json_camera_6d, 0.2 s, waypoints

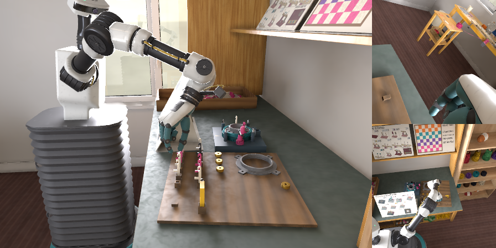R -31 70 786, -1 95 30, -82 16 -55, 8, tips 15 31 124, 15 63 125, 7 43 74, -10 40 66, -21 39 59. Base. Camera 477, -2 -94 -34
{"arm": {"position": [-0.031, 0.070, 0.786], "rotation": [0.569, 0.258, -0.781, -0.822, 0.163, -0.545], "gripper": 0.008, "thumb": [0.015, 0.031, 0.124], "index": [0.015, 0.063, 0.125], "middle": [0.007, 0.043, 0.074], "ring": [-0.010, 0.040, 0.066], "little": [-0.021, 0.039, 0.059]}, "base": [0.000, 0.000, 0.000]}

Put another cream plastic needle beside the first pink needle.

{"arm": {"position": [-0.034, 0.066, 0.794], "rotation": [0.789, 0.185, -0.585, -0.614, 0.252, -0.748], "gripper": 0.008, "thumb": [0.015, 0.031, 0.124], "index": [0.015, 0.063, 0.125], "middle": [0.007, 0.043, 0.073], "ring": [-0.010, 0.040, 0.066], "little": [-0.021, 0.039, 0.059]}, "base": [0.000, 0.000, 0.000]}
